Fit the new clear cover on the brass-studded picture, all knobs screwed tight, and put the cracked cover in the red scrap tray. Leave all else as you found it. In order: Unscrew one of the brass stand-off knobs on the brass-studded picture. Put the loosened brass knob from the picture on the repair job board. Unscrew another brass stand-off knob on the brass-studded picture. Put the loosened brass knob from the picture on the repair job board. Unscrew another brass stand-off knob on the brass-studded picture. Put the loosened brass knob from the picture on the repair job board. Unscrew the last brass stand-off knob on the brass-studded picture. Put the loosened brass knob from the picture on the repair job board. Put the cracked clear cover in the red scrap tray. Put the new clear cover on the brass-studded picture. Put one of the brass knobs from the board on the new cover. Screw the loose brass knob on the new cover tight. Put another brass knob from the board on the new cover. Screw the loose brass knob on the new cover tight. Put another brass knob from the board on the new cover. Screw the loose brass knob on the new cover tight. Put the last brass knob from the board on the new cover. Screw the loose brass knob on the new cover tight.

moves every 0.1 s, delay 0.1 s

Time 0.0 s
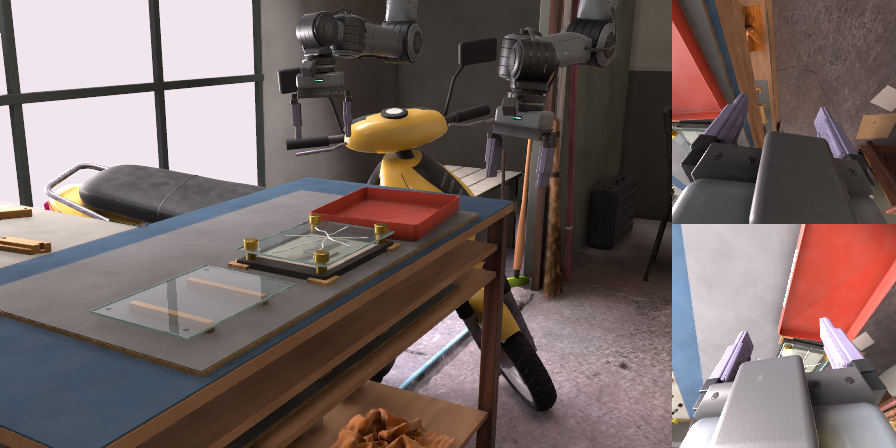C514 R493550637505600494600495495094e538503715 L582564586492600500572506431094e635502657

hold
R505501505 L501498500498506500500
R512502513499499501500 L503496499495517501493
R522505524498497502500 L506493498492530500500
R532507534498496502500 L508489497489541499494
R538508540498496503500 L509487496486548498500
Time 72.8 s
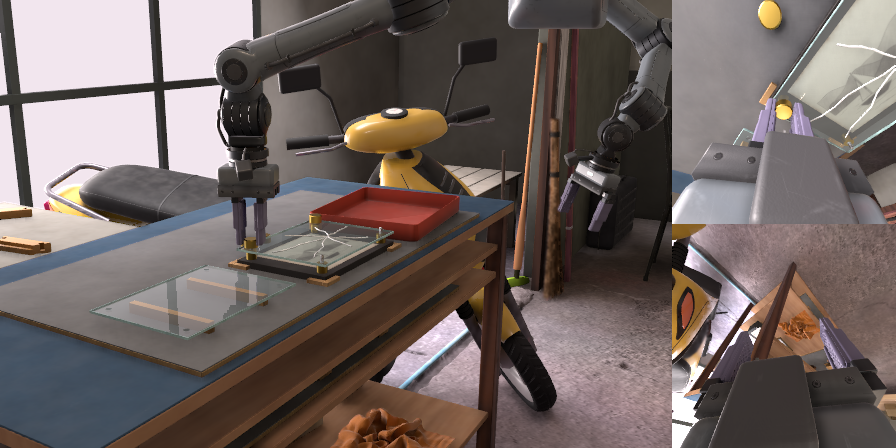C514 R643605675472595511543523412094e701503719 L462583554500600500600500497023e528484543

L500500500500441500500
L500500500499441500500
L500500500499442500500
L500500500500442500500
L500500500500442501500
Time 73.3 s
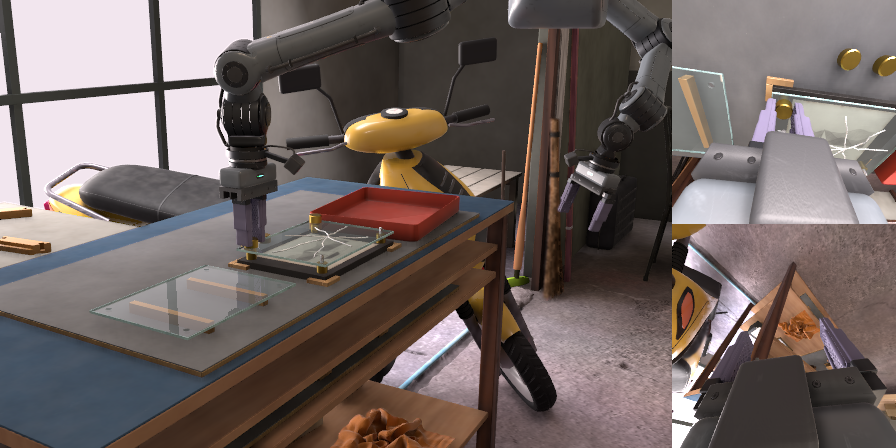C514 R643605675472595511543523412094e701503719 L462583554500600500546500589023e529487543

L500500500500442501500
L500500500500442500500
L500500500500442500500
L500500500500442500500
L500500500500445500510
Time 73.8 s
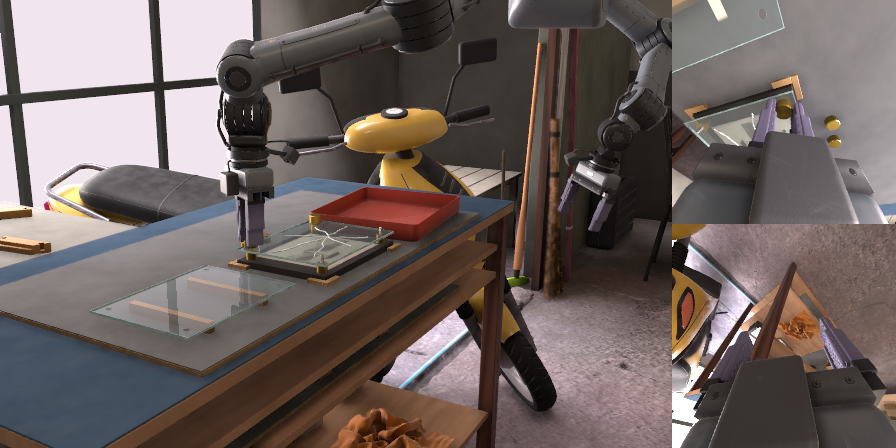C514 R643605675472595511543523412094e701503719 L462583554500600500441500581023e530491544

L500500500500466500508
hold
hold
L500500500500500500500
hold
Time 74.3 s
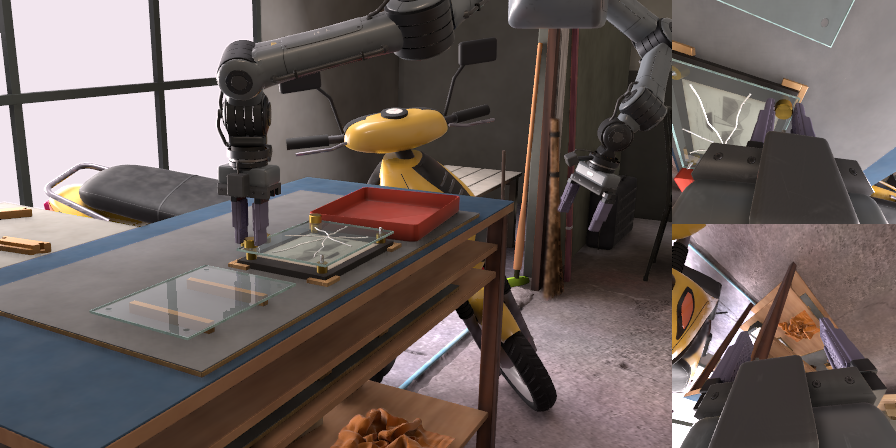C514 R643605675472595511543523412094e701503719 L462583554500600500408500540032e531493544

L500500500500504500500
L500500501500525500500
L500500500500547500500
L500500500500556500500
L499499500500558500500
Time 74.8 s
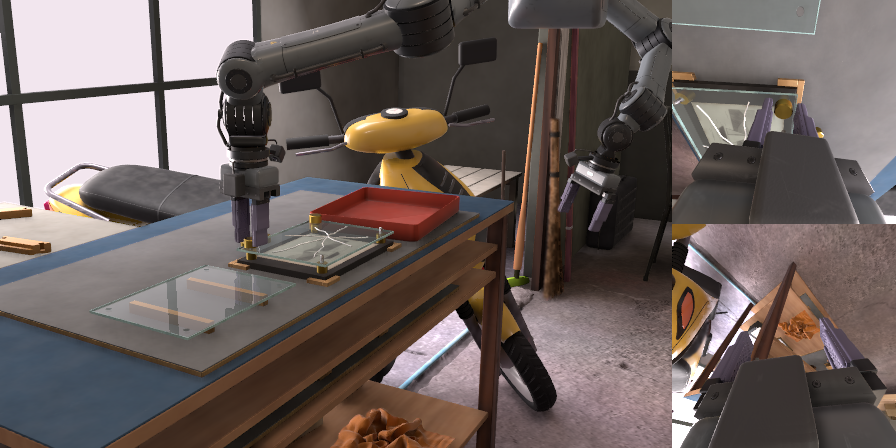C514 R643605675472595511543523412094e701503719 L462583554500600500429500571031e531491544

L500500500500559500500e496489497
L500500500500558500500
L500499499500558500500
L500500500500558500500
L500500500500558500500
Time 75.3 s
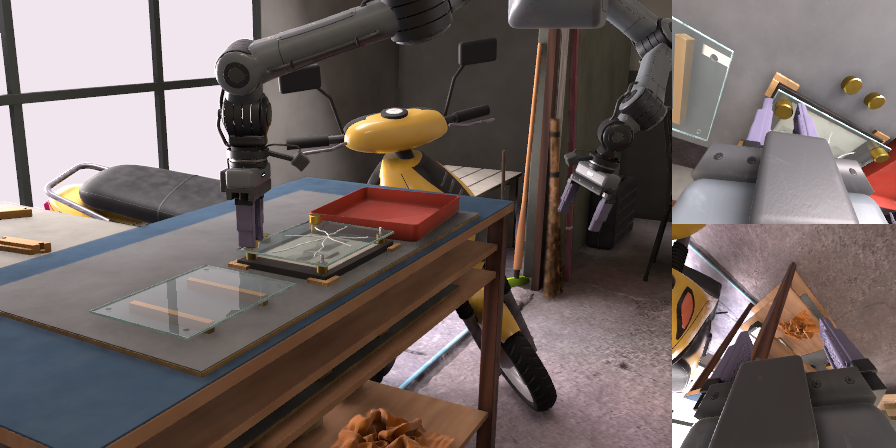C514 R643605675472595511543523412094e701503719 L462583554500600500532500595031e529487543

L500500500500558500500
L500500500500558500500
L500500501500558500500
L500500500500558500500
L500500500500559500500
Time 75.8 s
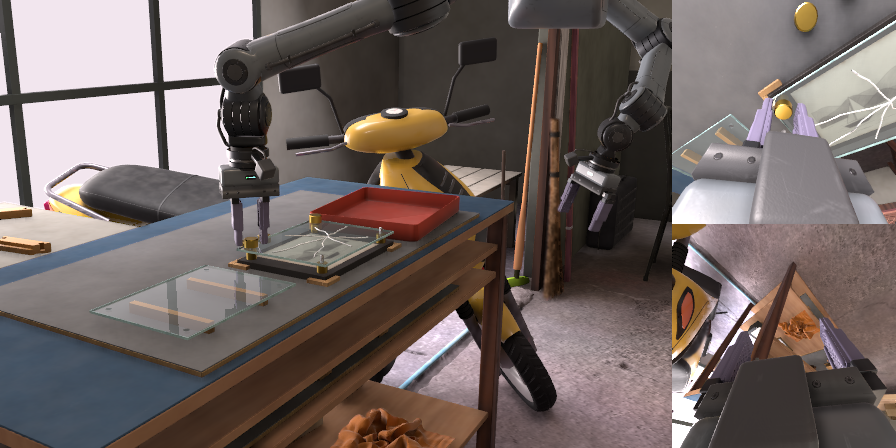C514 R643605675472595511543523412094e701503719 L462583554500600500599500513031e528484542

L500500500500558500500
L500500500500558500500
L500500500500558501500
L500500499500558501500
L500500499500559500500
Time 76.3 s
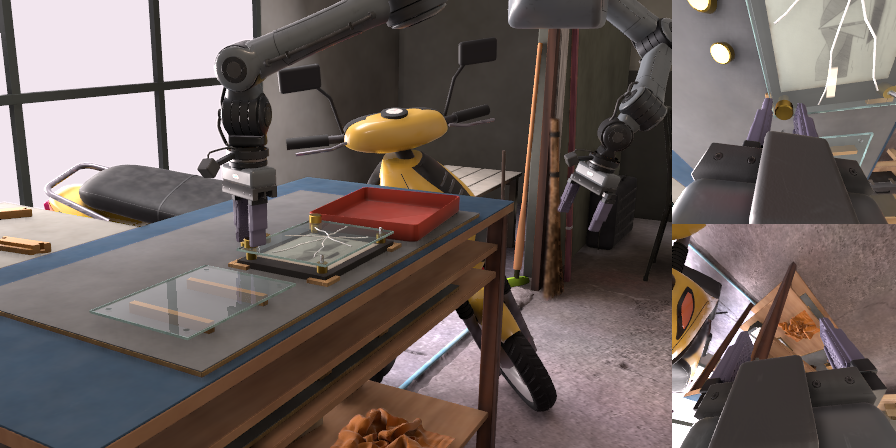C514 R643605675472595511543523412094e701503719 L462583554500600500555500417031e527481542

L499499501500559500500
L500500501500558500500
L500500500500558500500
L500500499500558500500
L500500500500558500500
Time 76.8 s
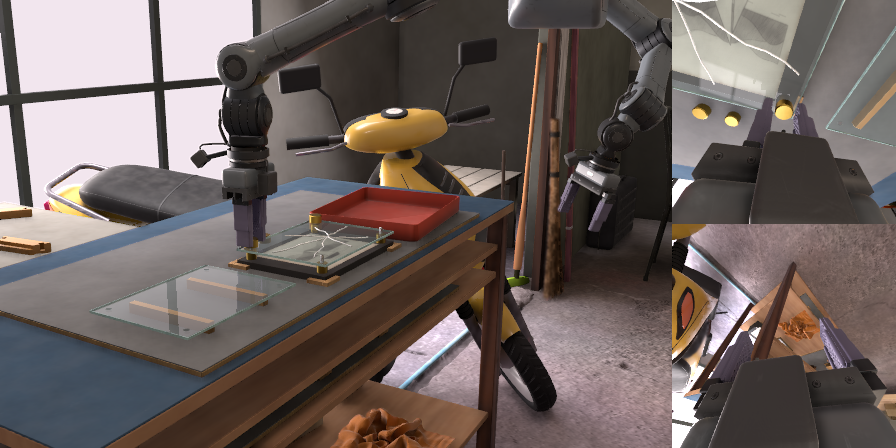C514 R643605675472595511543523412094e701503719 L462583554500600500448500414031e525478542

L500500500500558500500
L500500500500554500469e496492501
L500500500500533500500
L500499500500511500500
L500500500500502500500
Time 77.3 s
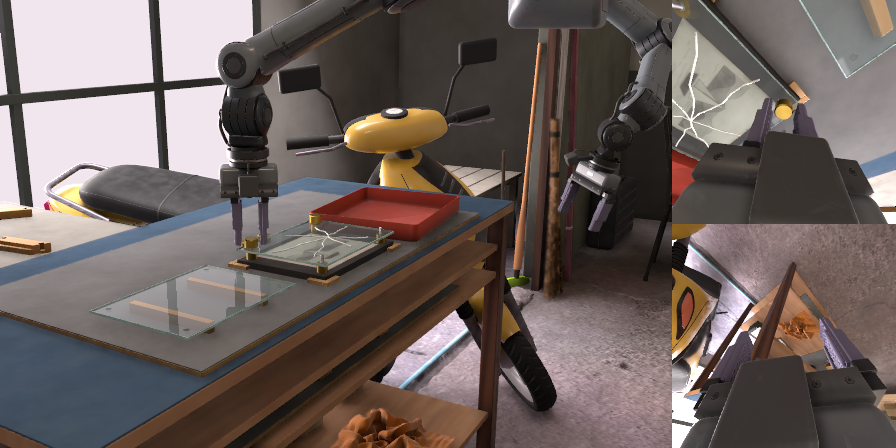C514 R643605675472595511543523412094e701503719 L462583554500600500400500492031e524475543

hold
hold
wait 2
L500500500500475500500
L500500500500450500500
L500500500500442500500
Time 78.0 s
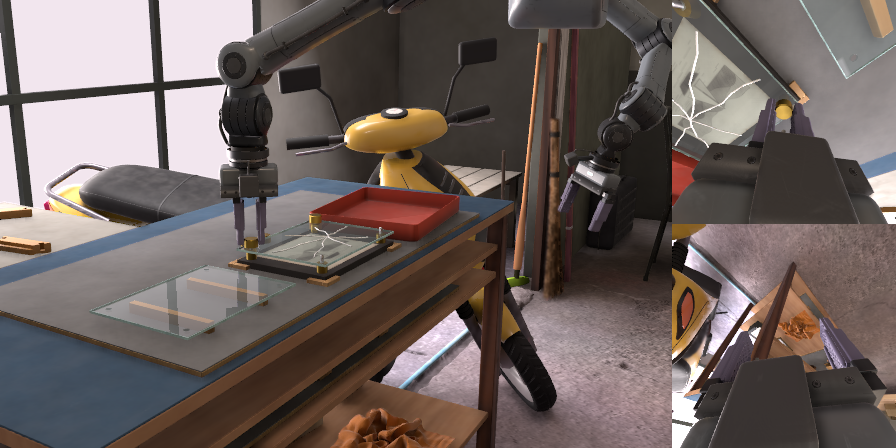C514 R643605675472595511543523412094e701503719 L462583554500600500402500479024e524475542

L500500500500442500500
L500500500500442500500
L500500500500442500500
L500500500500442500500
L500500500500442500500
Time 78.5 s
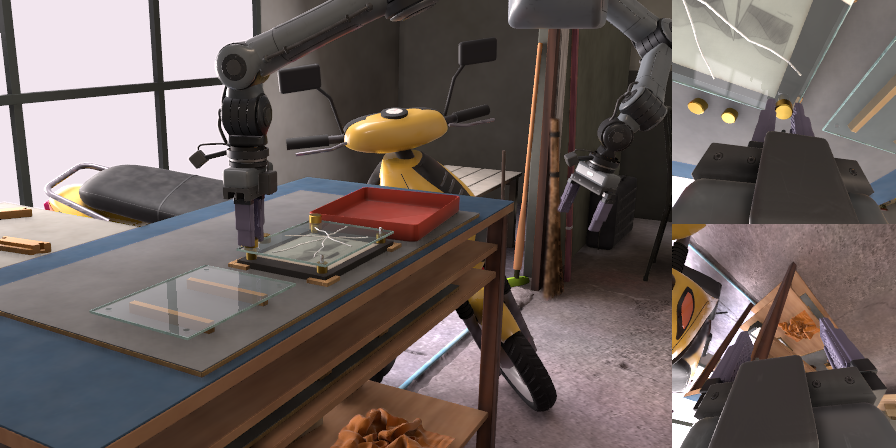C514 R643605675472595511543523412094e701503719 L462583554500600500476500403024e525478542

L500500500500442500500
L500500500500441500500
L500500500500442500500
L500500501500442500500
L500500501500442500500
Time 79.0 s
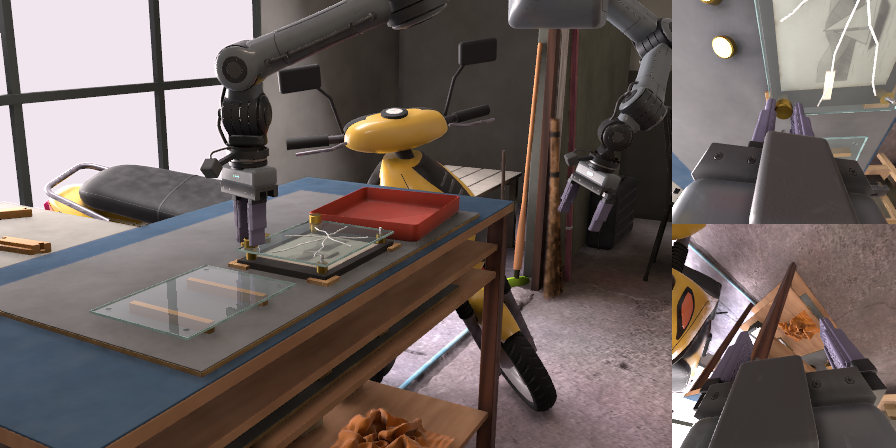C514 R643605675472595511543523412094e701503719 L462583554500600500577500436024e527481542

L500500501500442500500
L500500500500442500500
L500500500500442500500
L500500501500441500500e501503501
L500500501500441500500
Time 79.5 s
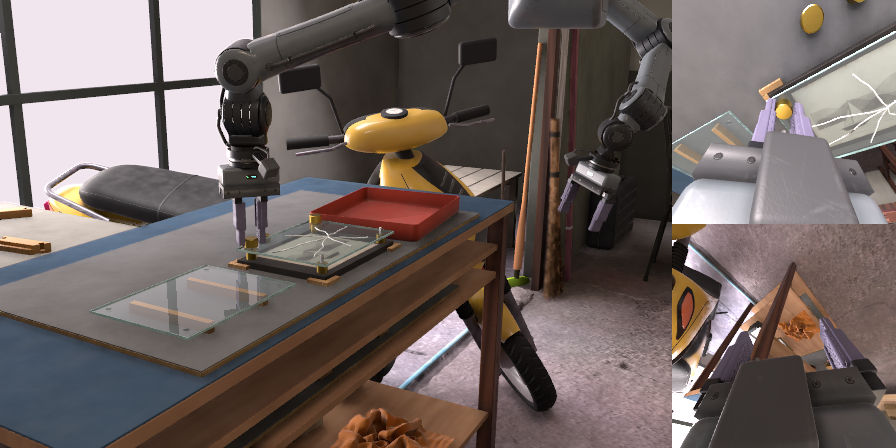C514 R643605675472595511543523412094e701503719 L462583554500600500591500541024e528485542

L500500501500442500500
L500500500500442500500
L500500500500442500500
L500500500500442500500
L500500500500442500500
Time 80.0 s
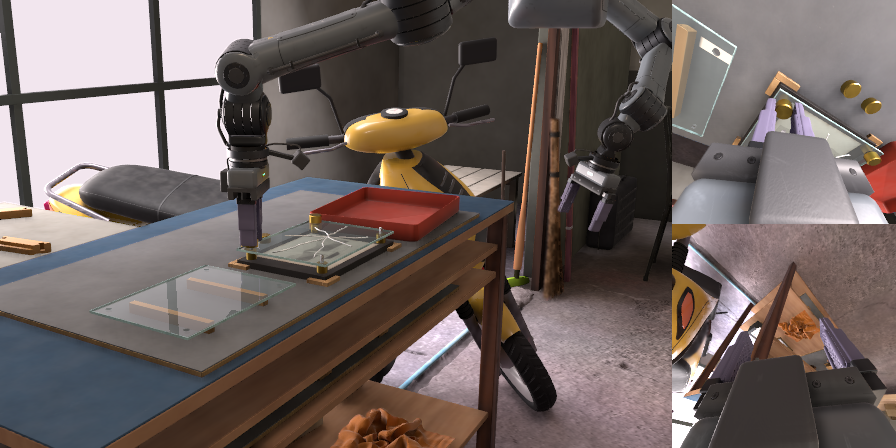C514 R643605675472595511543523412094e701503719 L462583554500600500503500600024e529488543

L500500500500442500500
L500500500500442500500
L500500500500446500510
L500500500500466500508
L500500500500488500500
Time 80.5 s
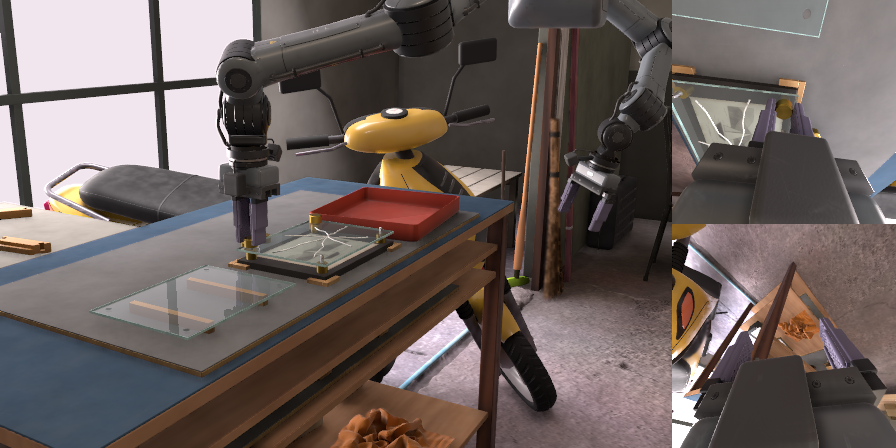C514 R643605675472595511543523412094e701503719 L462583554500600500413500549024e531492544

hold
L500500500500504500500
L500500500500524500500
L500500500500546500500
L499500500500555500500
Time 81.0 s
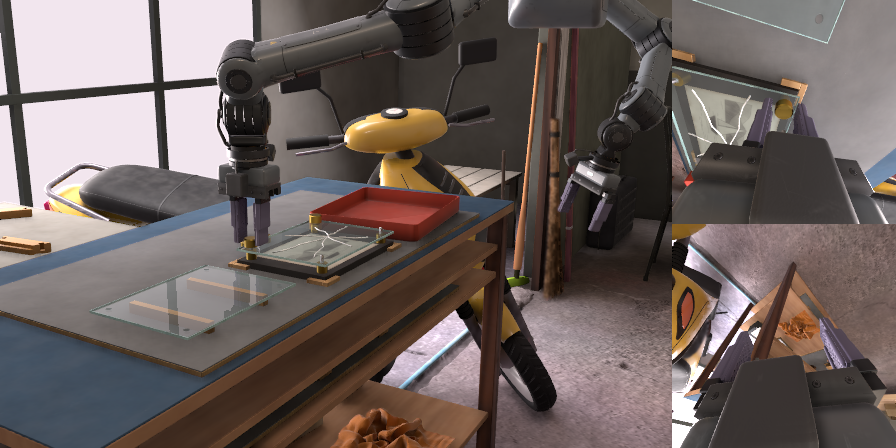C514 R643605675472595511543523412094e701503719 L462583554500600500415500553032e531492544

L499499500500556500500
L500499500500556500500
L500500500500552500468
L501501500500533500500
L500500500
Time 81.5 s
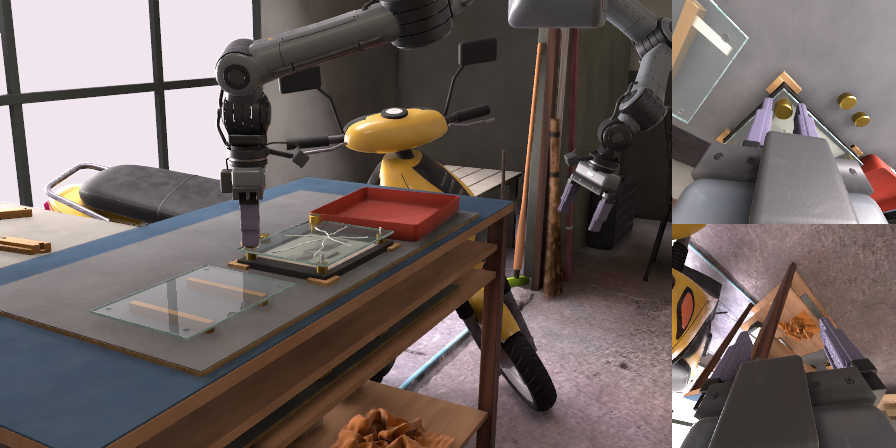C514 R643605675472595511543523412094e701503719 L462583554500600500504500600032e530488543

hold
L500500500500500500500
hold
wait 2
L500500500500476500500e499499500
L500500500500452500500
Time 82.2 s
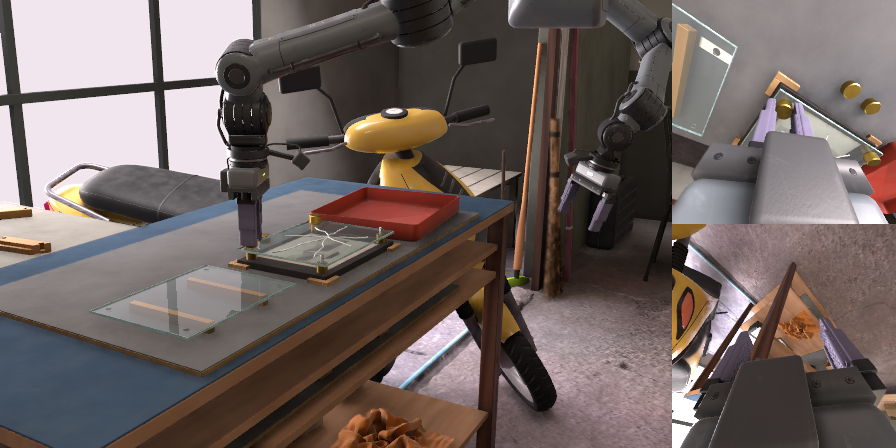C514 R643605675472595511543523412094e701503719 L462583554500600500514500599023e530488543

L500500500500444500500
L500500500500444500500
L500500500500444500500
L500499500500447500500
L500497500500467500500
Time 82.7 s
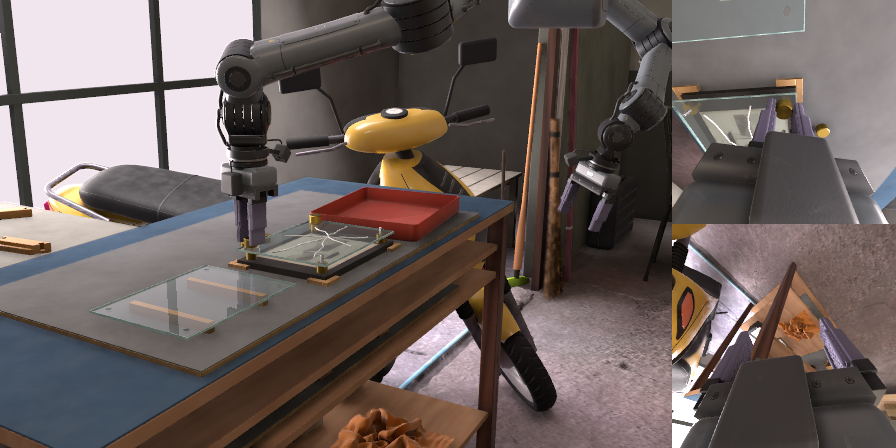C514 R643605675472595511543523412094e701503719 L462583554500600500424500564023e530491544

L500496500
L500497500
hold
hold
L499495500
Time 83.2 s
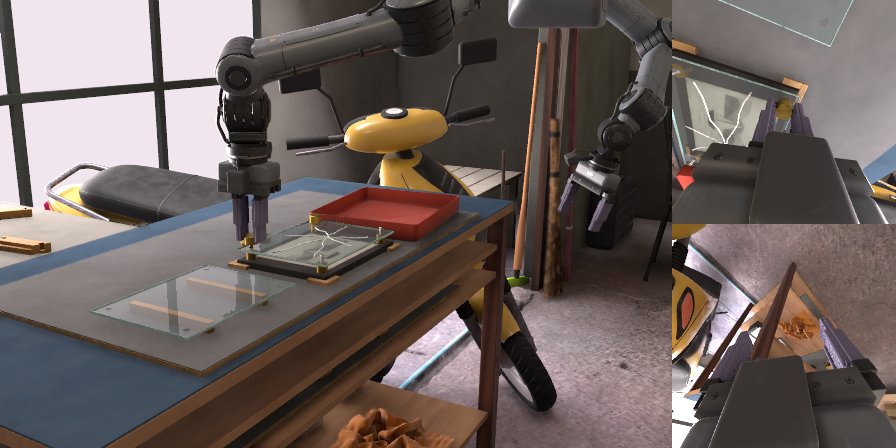C514 R643605675472595511543523412094e701503719 L462582554500600500408500540023e531492544

L499491500500501500500
L499489501500510500500
L497490504500521500500
L490494512500534500500
L484498521500545500500
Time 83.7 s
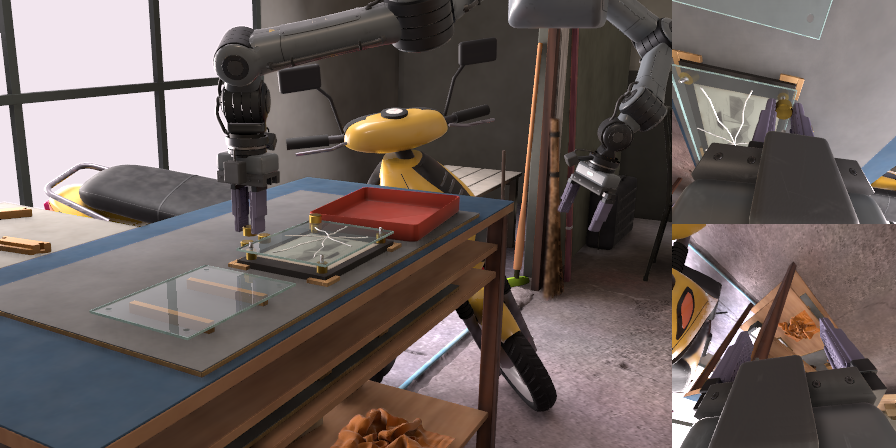C514 R643605675472595511543523412094e701503719 L462578554500600500416500554023e530490543

L480500526500550500500
L480501525500552500500
L484508519500553500500
L490516512500552500500
L496524506500551500500
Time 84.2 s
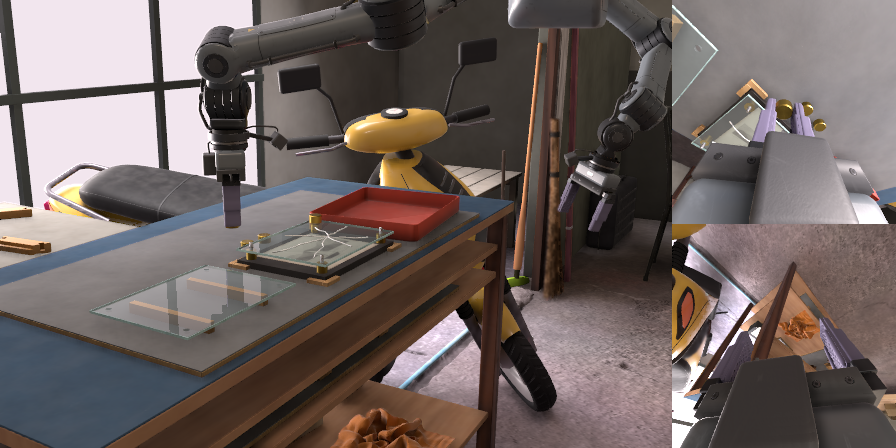C514 R643605675472595511543523412094e701503719 L452579567500600500494500600023e521489554

L499527502500547500500
L500522500500536501500
L499514500500524501500
L500508500500512500500
L499504500500504500514
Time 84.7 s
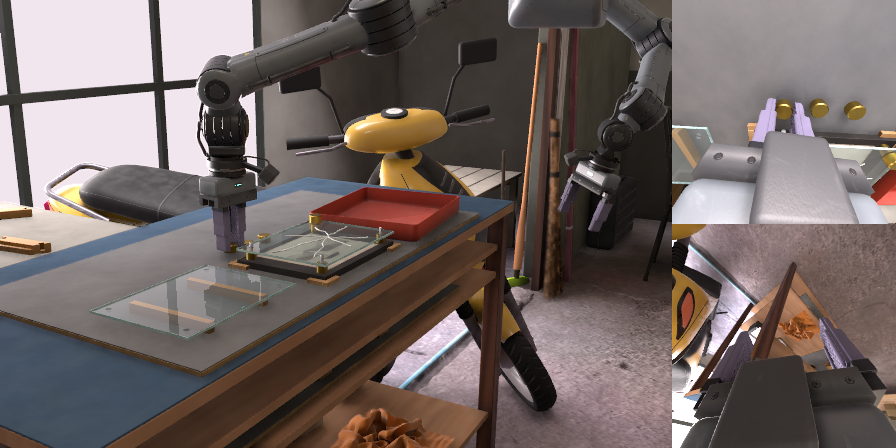C514 R643605675472595511543523412094e701503719 L451591568500600500565500576023e518492561

L500502499
hold
L500500500
hold
hold
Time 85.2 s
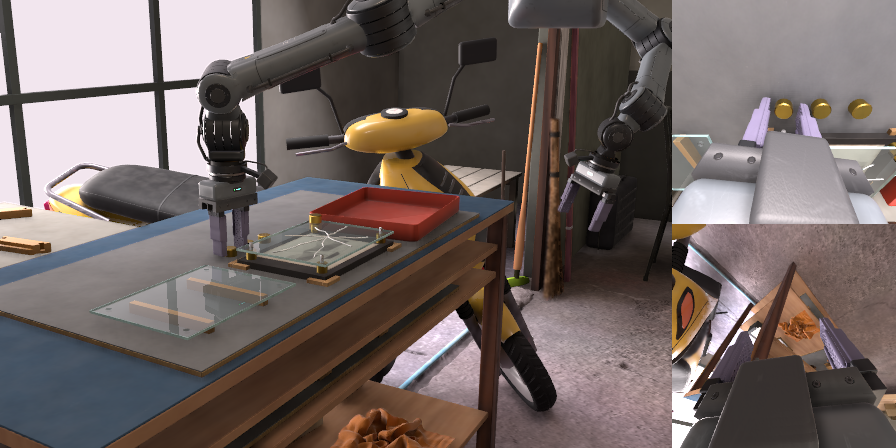C514 R643605675472595511543523412094e701503719 L451592568500600500567500574037e517492562

hold
L500494500500510500500
L500488500500522500500
L500481499500536500500
L501476500500547500500
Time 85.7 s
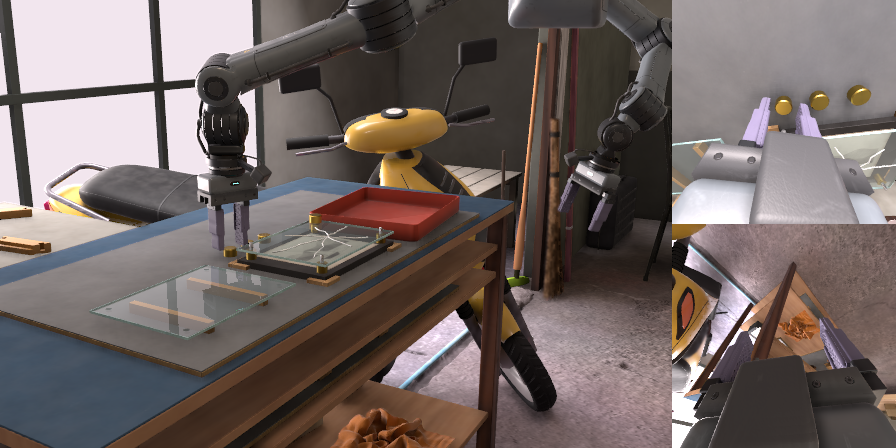C514 R643605675472595511543523412094e701503719 L451588568500600500583500556037e518490560

L502475502500551500500
L504478504500553500500
L512487509500554500500e504485484
L519496514500554500500
L522500517500553499500
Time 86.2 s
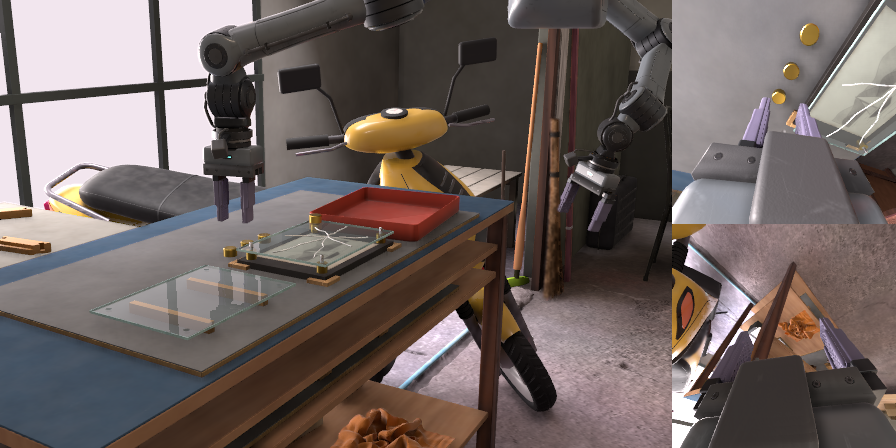C514 R643605675472595511543523412094e701503719 L455578571499600500592500460037e519482551

L522501518500554499500
L522500519500554500500
L522500517500554500500
L522500517500553500500
L521500518501553500500
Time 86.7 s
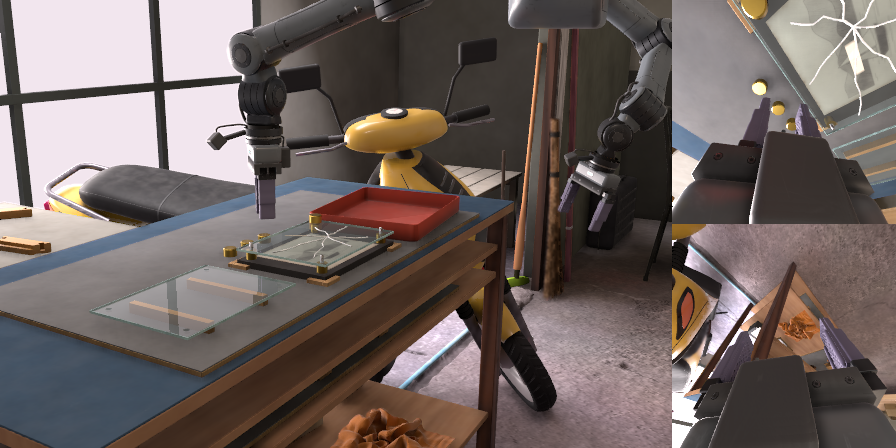C514 R643605675473595511543523412094e701503719 L468578580500600499512499401037e523478545

L522500518501554499500
L522500517500554499500
L522500518500554500500
L522500518500554500500
L522500517500554500500
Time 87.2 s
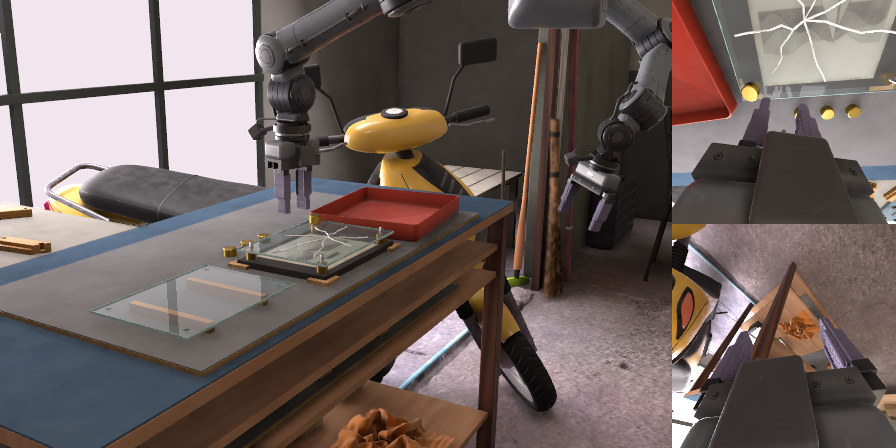C514 R643605675472595511543523412094e701503719 L480578590500600500421500439037e525477542

L520501517500553500500e499497500
L515507512500551500500e497497502
L509513508500548499500
L505514504500537499500
L501511501500525500500
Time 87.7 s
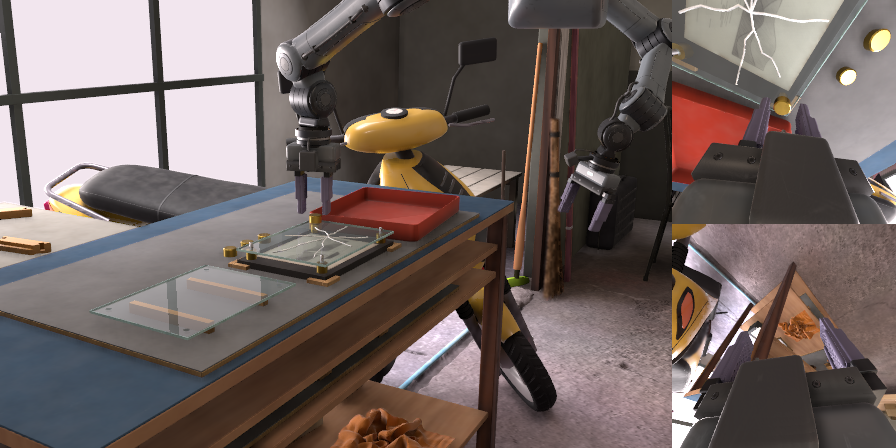C514 R643605675472595511543523412094e701503719 L488581597500600500405500530037e524476543

L500506500501513500500
hold
L500500499500500500500
hold
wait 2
L500500500500500500463
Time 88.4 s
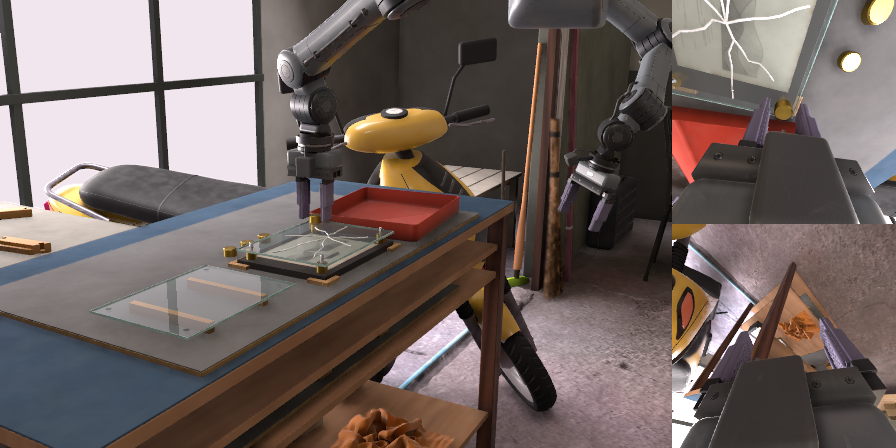C514 R643605675472595511543523412094e701503719 L489584597500600500411500546037e523477544

hold
hold
hold
hold
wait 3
L499500500500487500500
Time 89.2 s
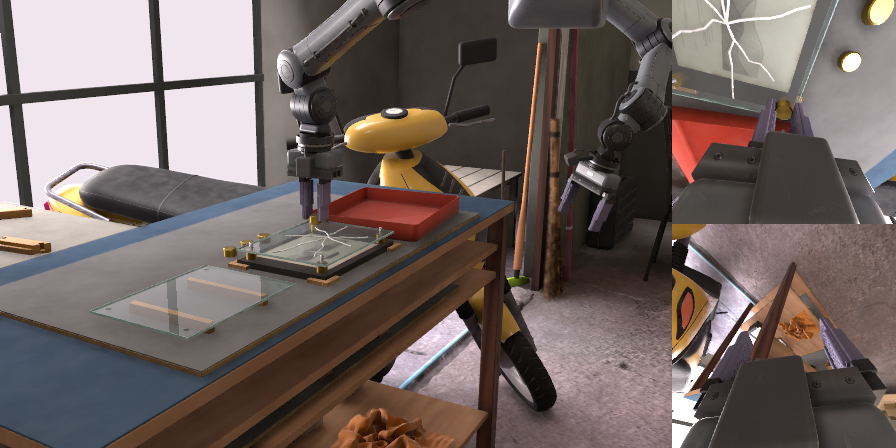C514 R643605675472595511543523412094e701503719 L489584597500600500411500546024e523477544

L499500500500464500500
L499500500500448500500
L499500500500444500500
L499500500500444500500
L499500500500443500500
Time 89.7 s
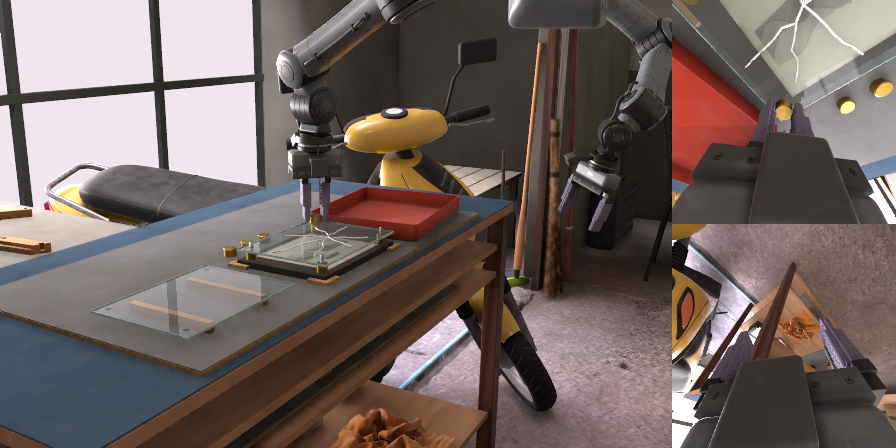C514 R643605675472595511543523412094e701503719 L489584597500600500405500469024e524479543

L499500500500443500500
L499500500500444500500
L499500500500443500500
L499500500500443500500e500501500
L499500500500443500500
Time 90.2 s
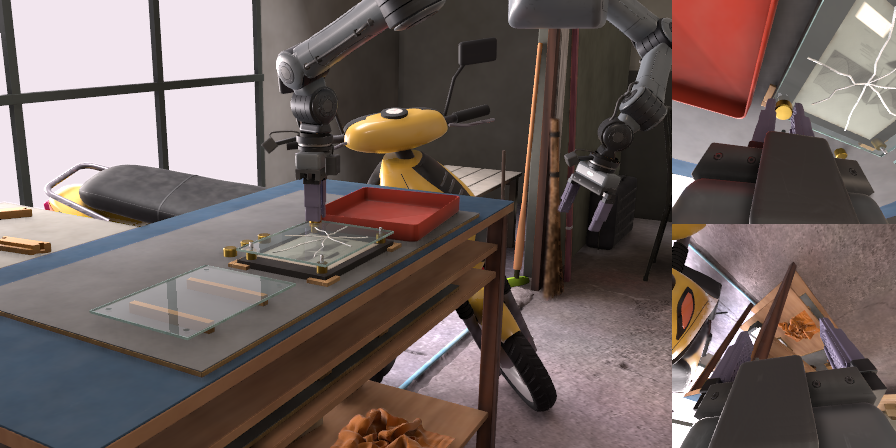C514 R643605675472595511543523412094e701503719 L489584597500600500484500401024e526481543

L499500500500444500500
L499500500500444500500
L499500500500443500500
L499500500500443500500
L499500500500444500500
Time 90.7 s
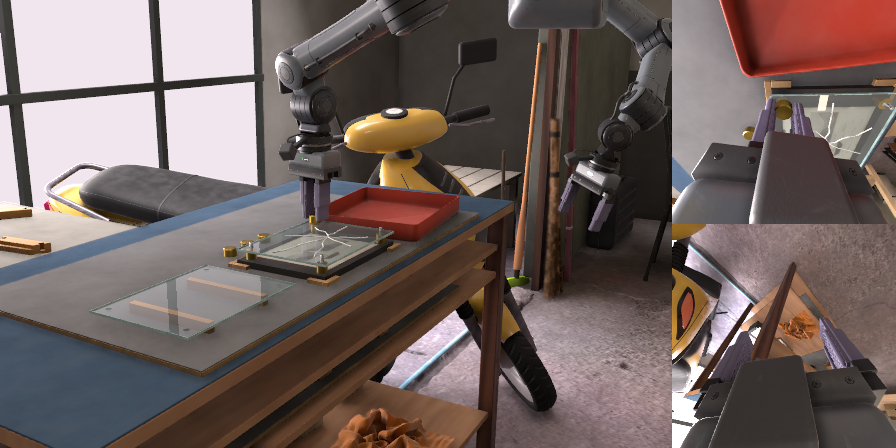C514 R643605675473595511543523412094e701503719 L489584597500600500580500440024e527483543

L499500500500444500500
L499500500500443500500
L499500499500443500500
L499500499500444500500e501501500
L500500500500444500500
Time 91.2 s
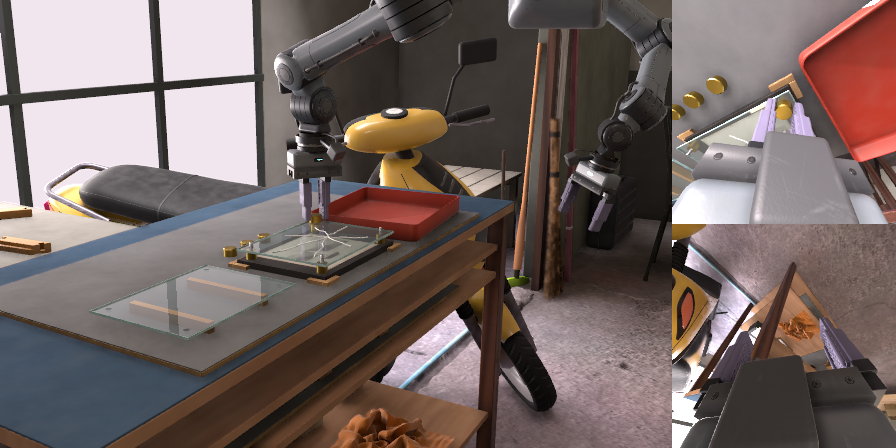C514 R643605675473595511543523412094e701503719 L489584597500600500591500542024e528486543

L500500500500443500500
L500500500500443500500
L500500500500444500500
L500500500500443500500
L500500500500443500500
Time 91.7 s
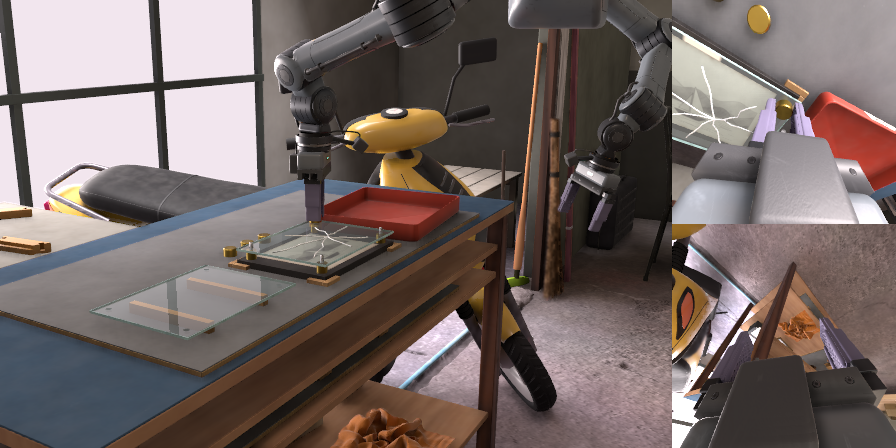C514 R643605675472595511543523412094e701503719 L489584597500600500505500600024e530488543

L500500500500457500510
L500500500500480500508
L500500500500495500500
hold
hold
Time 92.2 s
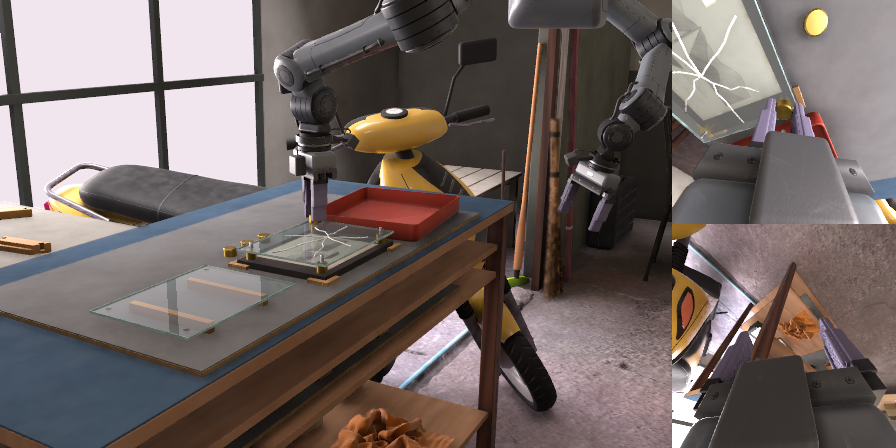C514 R643605675472595511543523412094e701503719 L489584597500600500456500590028e531490543

hold
L500500500500513500500
L500500500500536500500e496495501
L500500500500552500500
L500500500500557500500
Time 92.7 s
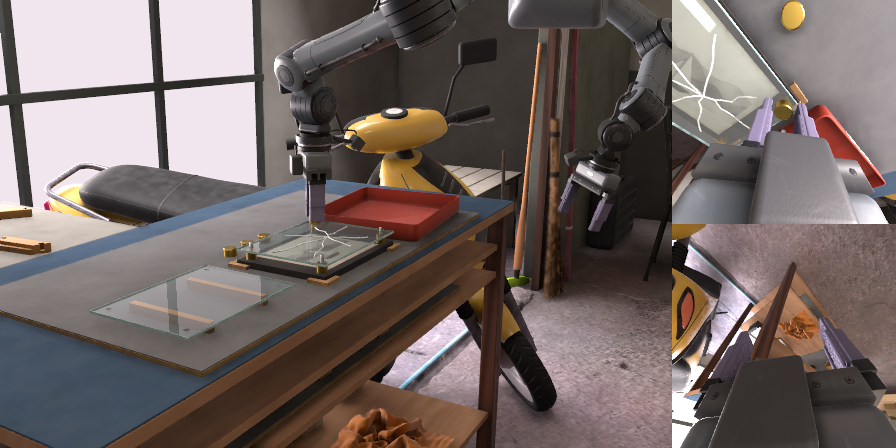C514 R643605675472595511543523412094e701503719 L489584597500600500491500600032e530489543

L500500500500558500500
L500500500500557500500
L500500499500557500500
L500500500500558500500
L500500500500558500500e496493500
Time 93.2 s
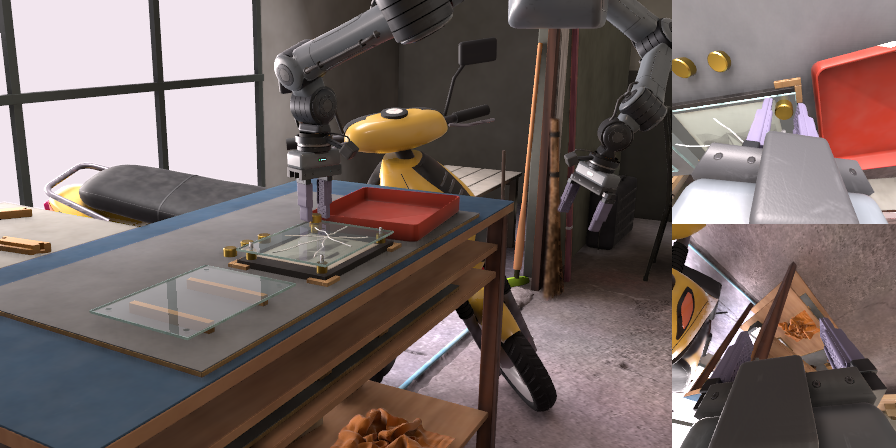C514 R643605675472595511543523412094e701503719 L489584597500600500585500553032e529486543

L500500500500557500500
L499499500500557500500
L500500500500557500500
L501500500500557500500
L501500500500558500500
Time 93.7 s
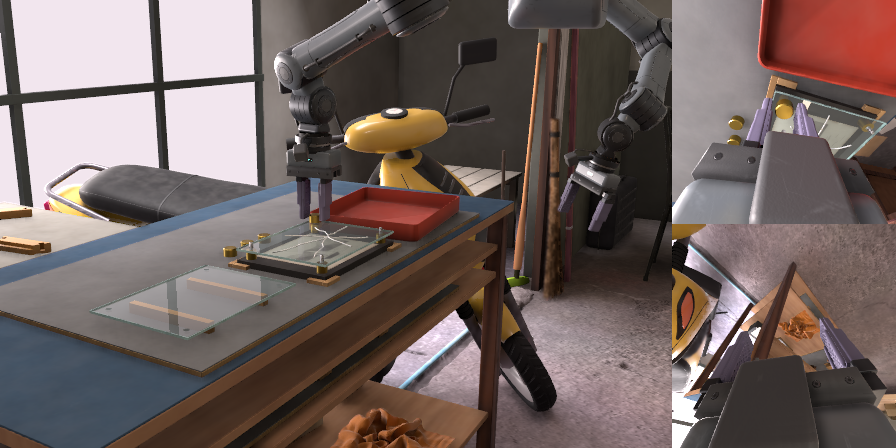C514 R643605675472595511543523412094e701503719 L489584597500600500586500449032e527484543

L500500500500558500500
L499500501500557500500
L500500500500557500500
L500500500501557500500e497493500
L500500500500557500500
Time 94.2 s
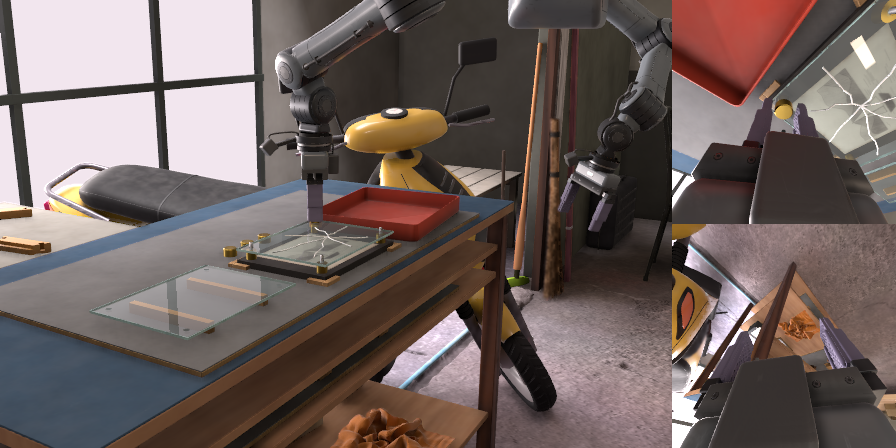C514 R643605675472595511543523412094e701503719 L489584597500600500493500400032e526482543

L500500500500557500500
L500500500500558500500
L500500499500558500500
L500500500500557500500
L500500500500557500500
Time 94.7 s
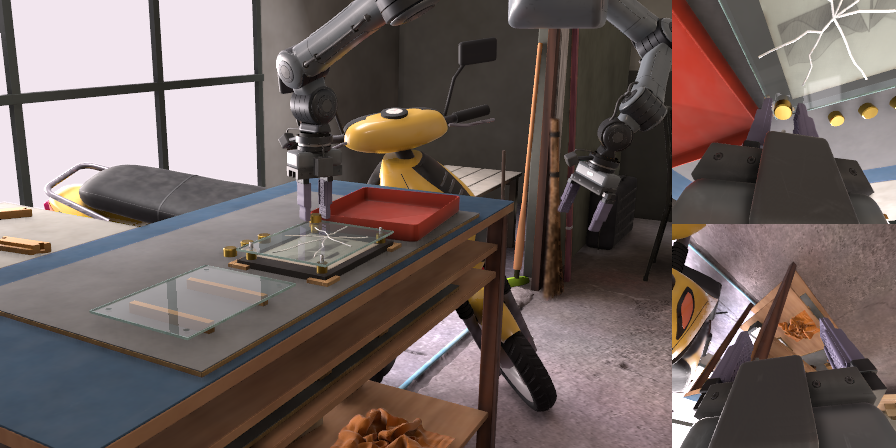C514 R643605675472595511543523412094e701503719 L489584597500600500408500461032e525479544

L500500500500557500500
L500500500500557499500
L500499500500545500468
L500500500500521500500
hold
